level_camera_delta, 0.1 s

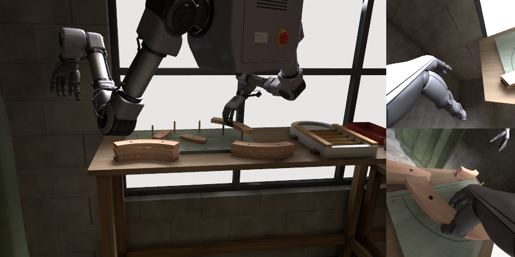R 220 405 1468, 0 100 0, -78 0 -63, 44, tips 16 17 124, 23 77 126, 5 76 125, -13 77 122, -33 71 109. L -442 202 1084, 0 100 0, 63 0 -78, 96, tips 15 12 123, 26 -105 124, 5 -106 125, -16 -106 122, -40 -102 103. Base. Camera 493, 0 29 96, 100 -1 0

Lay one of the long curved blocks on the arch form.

R500506500500500500485t502523495i499487498m500494498r500497500l500500500 L500500500 B500500500
